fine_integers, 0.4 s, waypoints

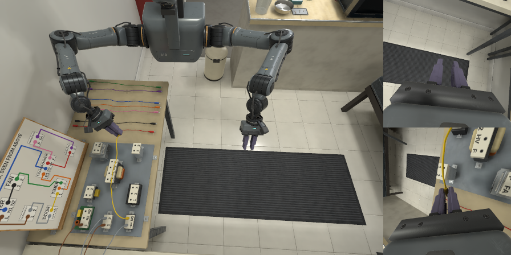R 598 -244 180, 24 49 -84, 36 -85 -39, 10. L 650 368 169, 58 -3 -81, 1 -100 4, 24. Base. Camera 957 121 986, -44 -2 -90, -2 100 -1
59802,-24445,17958,-25999,-4053,-4500,1032,64986,36832,16941,29545,369,9540,2365,0,0,0

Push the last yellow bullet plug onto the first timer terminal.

69490,-22402,18780,-26387,-1918,-9096,16,64849,37018,16755,31545,665,8253,2365,4,14,-5
